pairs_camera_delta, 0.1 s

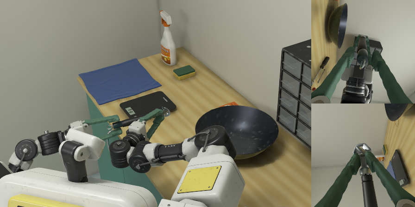R 12 43 1912, 52 -51 68, 12 84 53, 12. L -144 80 1893, 95 -26 17, -14 -85 -51, 40. Camera 1310, -7 -83 -55

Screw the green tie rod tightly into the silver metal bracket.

R: position x=+0 y=+0 z=+0 rotation rx=+0.0 ry=-0.1 rz=+0.1 grip=-11 | L: position x=+0 y=+0 z=+0 rotation rx=+0.1 ry=+0.0 rz=+0.0 grip=-40
